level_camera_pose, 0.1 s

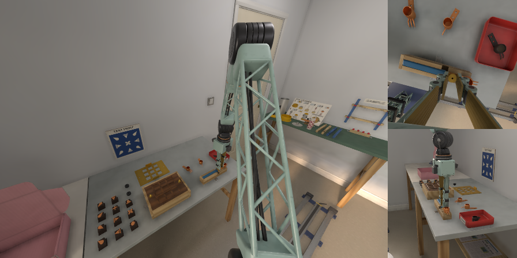R 201 721 733, 0 100 0, 75 0 66, 23. Camera 801, 0 48 88, 100 0 0
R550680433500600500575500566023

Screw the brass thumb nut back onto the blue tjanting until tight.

R550680433500600500576500565000
